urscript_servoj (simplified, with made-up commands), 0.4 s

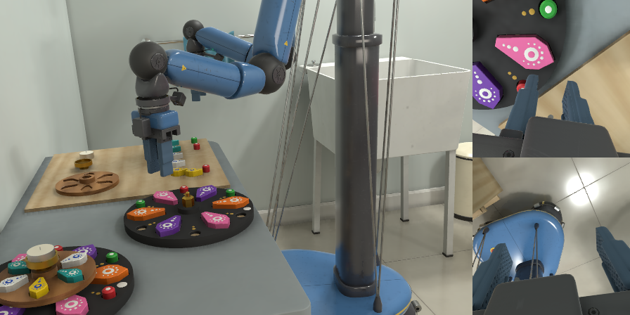R joints 20 -7 120 0 -114 -10, 363 -318 879, 0 0 -100, -17 -99 0, 94. L joints 39 13 96 0 -109 9, 415 483 873, 0 0 -100, 74 -67 0, 29. Torso joints 710. Base. Camera 267 1516 1207, -1 -95 -30, -100 3 -6
right: servoj([0.3467, -0.1161, 2.0970, -0.0021, -1.9828, -0.1776])
right: rq_move(0)
left: servoj([0.6724, 0.2206, 1.6820, -0.0018, -1.8993, 0.1580])
left: rq_move(176)
set_torso([0.710])
set_base([0.000, 0.000, 0.0000])

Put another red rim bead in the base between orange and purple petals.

left: servoj([0.5444, -0.0579, 2.0106, -0.0020, -1.9506, 0.3843])
set_base([0.000, 0.000, 0.0003])
